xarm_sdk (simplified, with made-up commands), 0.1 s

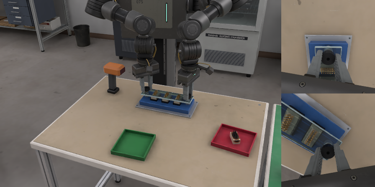R 530 27 72, 0 0 -100, 57 -82 0, 26. L 574 215 72, 0 -1 -100, 90 -44 0, 26. Camera 1684 246 744, -84 -18 -51, -18 98 -5
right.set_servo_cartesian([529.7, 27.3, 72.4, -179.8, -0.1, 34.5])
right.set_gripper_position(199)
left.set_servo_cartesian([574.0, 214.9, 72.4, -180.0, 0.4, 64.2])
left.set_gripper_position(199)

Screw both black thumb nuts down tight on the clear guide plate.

right.set_servo_cartesian([529.8, 27.4, 72.2, -179.8, -0.1, 5.4])
right.set_gripper_position(3)
left.set_servo_cartesian([574.6, 215.9, 72.2, -180.2, 0.3, 35.4])
left.set_gripper_position(1)
